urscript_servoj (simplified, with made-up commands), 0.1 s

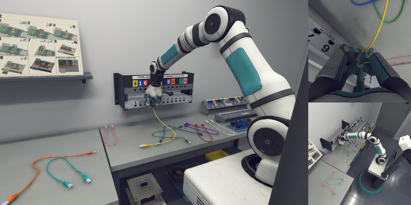R joints -6 30 87 -5 44 -76, 726 59 1015, 32 -3 -95, 8 100 0, 6, tips 0 -4 140, -14 4 115, 6 10 140, -7 16 141, 21 8 90. Torso joints 654. Base. Camera -142 447 1308, 87 -40 -27, -41 -91 2
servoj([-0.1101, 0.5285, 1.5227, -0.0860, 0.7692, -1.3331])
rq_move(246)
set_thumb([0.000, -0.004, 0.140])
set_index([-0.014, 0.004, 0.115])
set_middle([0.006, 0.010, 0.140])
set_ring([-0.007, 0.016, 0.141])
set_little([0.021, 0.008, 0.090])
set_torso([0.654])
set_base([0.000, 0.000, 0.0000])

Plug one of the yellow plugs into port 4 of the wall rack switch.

servoj([-0.1129, 0.5166, 1.5387, -0.0916, 0.7321, -1.3334])
rq_move(255)
set_thumb([0.000, 0.011, 0.129])
set_index([-0.019, 0.006, 0.107])
set_middle([0.002, 0.000, 0.133])
set_ring([-0.005, 0.005, 0.136])
set_little([0.020, 0.007, 0.094])
set_base([0.000, 0.000, 0.0001])
